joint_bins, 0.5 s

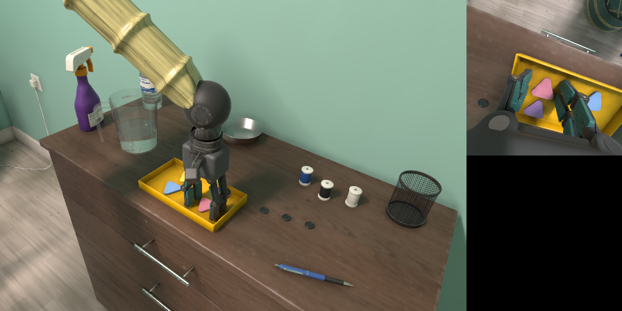R joints 109 -8 -42 90 -116 48 114, 762 -488 24, -1 0 -100, -5 100 0, 54. Torso joints 734. Camera 351 -827 520, 68 46 -57, 59 -81 5

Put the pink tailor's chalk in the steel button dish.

128 128 128 128 128 128 128 87 128
